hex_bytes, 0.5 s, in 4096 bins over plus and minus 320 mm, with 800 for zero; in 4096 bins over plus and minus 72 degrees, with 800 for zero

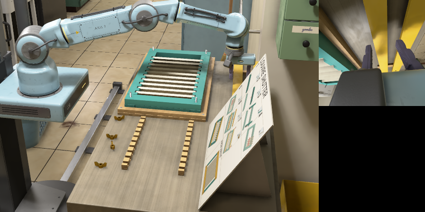R 277 718 1575, 2 100 0, 99 -2 -17, 50. Base. Camera 773, 0 47 88, 100 0 0

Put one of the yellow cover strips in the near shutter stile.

8008098BA8008008004F1800800800
